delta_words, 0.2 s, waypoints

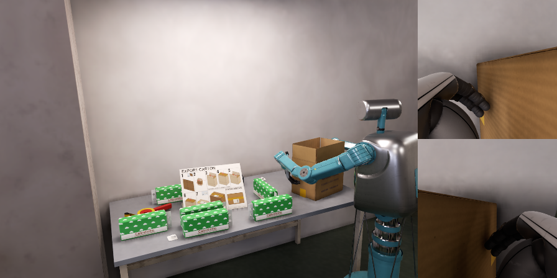R 893 701 2050, -28 37 -89, -18 89 43, 69, tips 7 5 124, 19 90 125, 4 89 125. L 609 700 1866, 92 37 -10, 32 -89 -33, 69, tips 9 -5 124, 19 -90 125, 4 -89 125. Base. Camera 1607, -1 21 98, 100 5 0

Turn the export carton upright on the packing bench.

R left 4 down 1 near 2 tipaway 0 close 4t508503501i502498501m500499500 L right 5 down 1 away 2 tipaway 0 open 1t506501501i502500501m500499500 B500500500
